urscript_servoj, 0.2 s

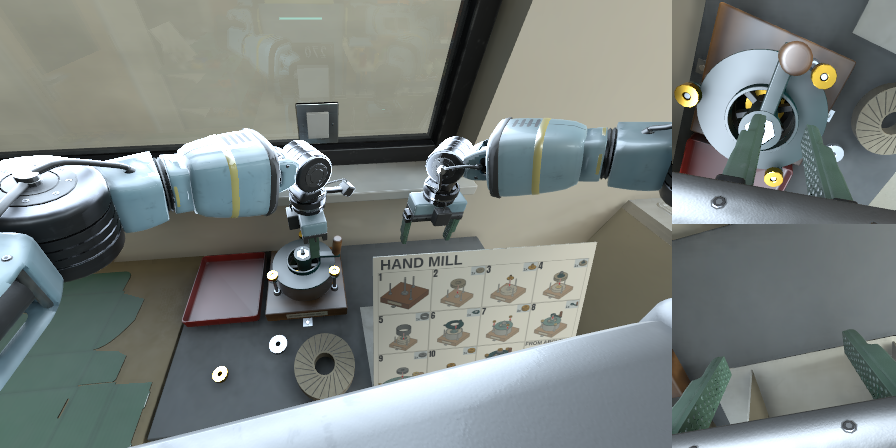R joints 112 48 -121 93 -82 69 -132, 485 -320 961, -2 -1 -100, -12 -99 1, 97. L joints 103 -2 -106 65 100 -76 -22, 496 -47 978, -1 0 -100, -100 -4 1, 32. Torso joints 506. Base. Head -12 45. Camera 108 -17 1434, 69 -15 -71, -21 -98 0
servoj([1.9617, 0.8390, -2.1190, 1.6199, -1.4373, 1.1962, -2.3087]) # right
rq_move(31) # right
servoj([1.7967, -0.0268, -1.8555, 1.1426, 1.7407, -1.3313, -0.3888]) # left
rq_move(181) # left
set_torso([0.506])
set_base([0.000, 0.000, 0.0000])
set_head([-0.2101, 0.7847])

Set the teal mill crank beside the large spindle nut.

servoj([1.9592, 0.8367, -2.1193, 1.6172, -1.4363, 1.1949, -2.3092]) # right
servoj([1.7471, -0.0879, -1.8495, 1.0112, 1.7201, -1.3303, -0.5973]) # left
set_head([-0.2084, 0.7853])
